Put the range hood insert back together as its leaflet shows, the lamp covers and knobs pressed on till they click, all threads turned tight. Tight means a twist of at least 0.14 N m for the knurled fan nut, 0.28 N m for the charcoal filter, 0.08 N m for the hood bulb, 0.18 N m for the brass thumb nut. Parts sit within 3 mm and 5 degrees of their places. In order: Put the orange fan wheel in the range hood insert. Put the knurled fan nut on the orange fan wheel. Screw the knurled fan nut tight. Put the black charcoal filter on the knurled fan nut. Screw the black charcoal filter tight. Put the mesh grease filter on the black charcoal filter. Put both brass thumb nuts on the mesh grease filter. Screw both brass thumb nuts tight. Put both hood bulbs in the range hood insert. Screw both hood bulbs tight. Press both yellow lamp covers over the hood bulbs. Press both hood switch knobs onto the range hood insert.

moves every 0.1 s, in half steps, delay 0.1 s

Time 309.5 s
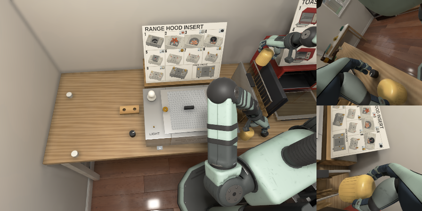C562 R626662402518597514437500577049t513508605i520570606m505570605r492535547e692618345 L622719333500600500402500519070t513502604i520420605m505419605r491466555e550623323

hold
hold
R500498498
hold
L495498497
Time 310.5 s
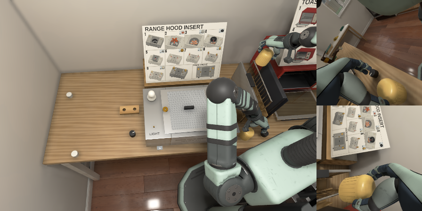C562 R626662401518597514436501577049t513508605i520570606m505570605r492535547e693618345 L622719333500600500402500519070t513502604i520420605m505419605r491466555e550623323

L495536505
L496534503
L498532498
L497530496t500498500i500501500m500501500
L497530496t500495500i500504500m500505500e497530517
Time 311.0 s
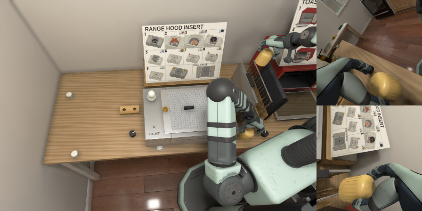C562 R626662402517598514436501577049t513508605i520570606m505570605r492535547e693618345 L621728334500600500402500519070t513502604i520420605m505419605r491466555e552629327

L499526496t500495500i500504500e493532517
L500514498t500495500i500504500m500505500
L500504498t500495500i500504500m500505500
Rt500516498i500492499m499493499r500501499 Lt500495500i500505500m500505500
Lt500495500i500505500m500505500
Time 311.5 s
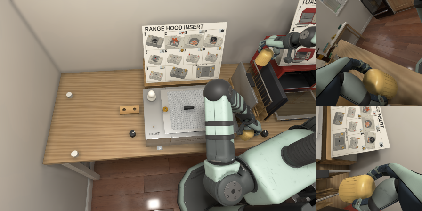C562 R626662402518598514436501577049t513508605i520570606m505570605r492536547e693618345 L621733334500600500402500519056t513495604i520426605m505426605r491466555e551633329

Lt500495500i500505500m500505500
Lt500501500i500501500m501500500
Lt500494500i500502500m500502499
Lt500488499i499504500m500505499r500500498
Lt501483499i499507500m500507499
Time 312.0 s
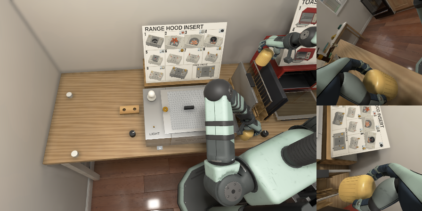C562 R626662402517598514436501577049t512508605i521570605m505570605r492536546e693618345 L621733334500600500402500519051t513492604i520429605m505429605r491466555e551633329

Lm500507499r500500497
Lt501484498i499509499m500509498
Lr500500498
L500496498m500509499r500500498
L499474496500498500500r500500498
L495446495500494500500
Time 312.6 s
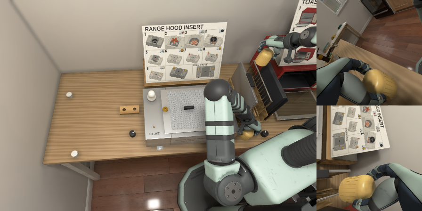C562 R626662402517598514436501577049t512508605i521570605m505570605r492536546e693618345 L621732334499600500402500519050t513492604i520430605m505430605r491466551e551632329

L483414497502488500500i500507500r500499498
L471390496502482498500
L462376500501474496500
L448378506503466491500r500499498
L422408520501464492500
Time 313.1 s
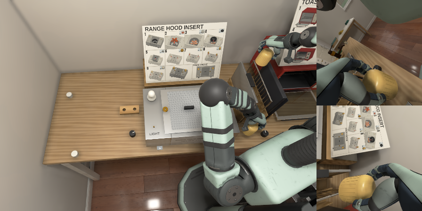C562 R626662401517598514436501577049t512508605i521570605m505570605r492536546e693618345 L615706334502600502400502502050t513492604i520430605m505429605r491465549e537613311

L396438534497468496500e406488430
L382454545496472503500
L378460547497472505500
L379462543497470507500
L379466539497468507500
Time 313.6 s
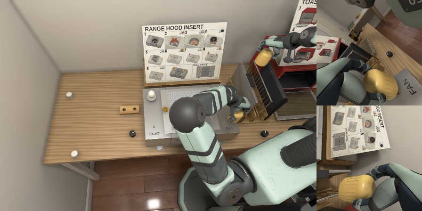C562 R626662402518598514436501577049t512508605i521570605m505570605r492536546e693618345 L587691345502600501404503473050t513492604i520430605m505429605r491464547e516611293

L374472538497468505500
L370478539498466502500
L368484539500466502500
L370484537500466502500
L370486537500468502500
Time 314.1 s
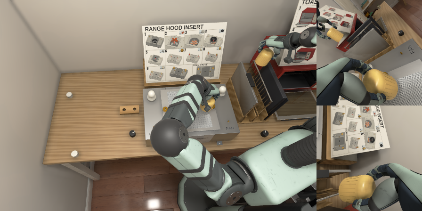C562 R626662401518597514436501577049t512508605i521570605m505570605r492536546e693618345 L553685356500600499416500446050t513492604i520430605m505429605r491464547e506613281

L372484536500470502500
L378486535500474502500
L390486531500476502500
L411490526500482502500
L434492518500488502500
